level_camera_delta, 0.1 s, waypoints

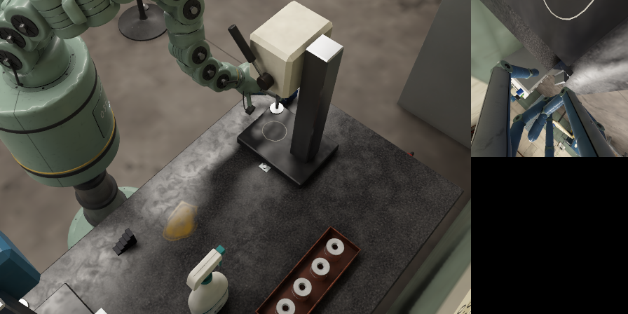R 124 1103 950, 68 60 43, -53 0 85, 61, tips 0 -46 191, -38 12 116, 19 26 192, -19 26 192, 30 10 149. Camera 1180, -1 85 53, 100 1 0

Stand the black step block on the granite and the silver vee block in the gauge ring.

R502514504499501500499t500500500i500500501m500499499r500500499l501501498
